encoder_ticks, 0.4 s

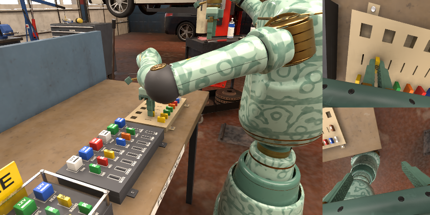R joints 142 61 -101 132 -98 119 -150, 331 -242 300, 0 0 -100, 0 -100 0, 110. L joints 80 34 -82 100 109 -109 100, 486 144 41, 0 0 -100, 0 -100 0, 8. Torso joints 289. Base. Camera 172 838 427, 33 -84 -43, -93 -36 -1
3658,2745,897,3548,936,3397,345,110,2958,2435,1112,3184,3286,809,3183,8,289,0,0,2048

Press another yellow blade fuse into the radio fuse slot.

3658,2745,898,3548,936,3397,345,110,2985,2441,1111,3196,3319,792,3198,0,289,0,0,2048
